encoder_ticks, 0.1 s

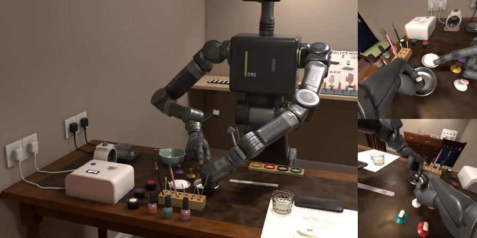R joints 15 45 -42 117 20 -44 64, 434 -126 47, 13 48 -87, 99 1 15, 0, tips 33 78 96, 26 143 97, 5 40 65, -10 38 58, -22 37 55. L joints 65 -1 -74 31 104 -50 -27, 566 -88 28, -34 -30 -89, -67 74 0, 0, tips 15 -35 124, 16 -54 126, 6 -43 67, -10 -40 60, -21 -40 54. Torso joints 295. Base. Camera 1889 291 662, -90 -33 -28, -35 94 0
2224,2561,1574,3375,2278,1552,2774,0,33,78,96,26,143,97,5,40,65,-10,38,58,-22,37,55,2791,2037,1207,2406,3233,1481,1738,0,15,-35,124,16,-54,126,6,-43,67,-10,-40,60,-21,-40,54,295,0,0,2048

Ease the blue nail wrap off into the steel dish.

2225,2558,1573,3373,2276,1550,2773,0,33,78,96,27,144,96,5,40,65,-10,38,58,-21,37,55,2794,2042,1205,2418,3230,1480,1749,0,16,-47,120,18,-42,121,6,-43,66,-10,-41,57,-21,-40,53,295,0,0,2048
